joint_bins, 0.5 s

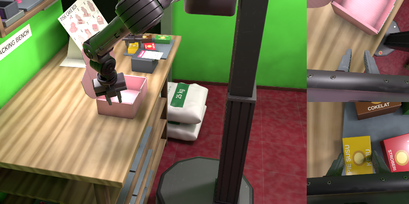R joints 16 34 -26 67 -38 -67 136, 478 -410 863, 6 -40 -91, -99 -15 0, 57. L joints 81 73 -122 109 -42 2 56, 355 271 977, 0 -34 -94, -91 -40 14, 27. Torso joints 945. Base. Camera -37 1271 1710, 19 -80 -57, -97 -22 -2

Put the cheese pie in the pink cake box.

105 114 188 187 59 79 147 126 128 128 128 128 128 128 128 63 128 128 128 128
